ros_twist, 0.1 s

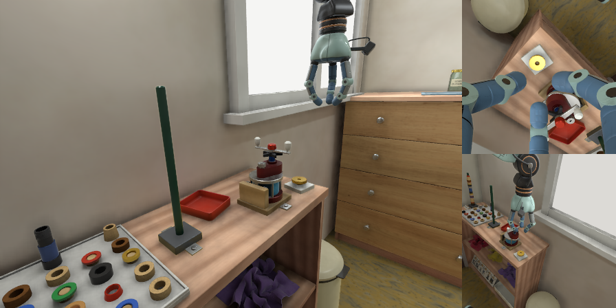R 316 -319 245, 0 0 -100, 17 99 0, 28, tips 0 -22 147, 19 11 147, -19 11 147. Base. Camera 324 330 289, 37 -89 -28, -93 -37 -5

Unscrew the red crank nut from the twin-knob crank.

twist: {linear: {x: 0.000, y: 0.000, z: 0.000}, angular: {x: 0.00, y: 0.00, z: 0.00}}
gripper: {position: 0.028}
thumb: {thumb_x: 0.000, thumb_y: 0.000, thumb_z: 0.000}
index: {index_x: 0.000, index_y: 0.000, index_z: 0.000}
middle: {middle_x: 0.000, middle_y: 0.000, middle_z: 0.000}
cmd_vel: {linear: {x: 0.083, y: 0.022}, angular: {z: 0.00}}
